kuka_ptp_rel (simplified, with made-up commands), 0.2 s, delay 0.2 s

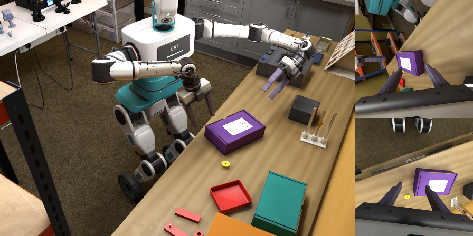R joints 123 43 -110 111 108 -68 75, 464 -127 150, 22 22 -95, 17 95 26, 80. L joints 88 45 -77 57 -50 96 -172, 543 224 159, -13 -73 -67, 12 66 -74, 80. Torso joints 286. Base. Camera 1157 -957 1064, -54 53 -65, 68 73 2

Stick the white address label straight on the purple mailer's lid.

END
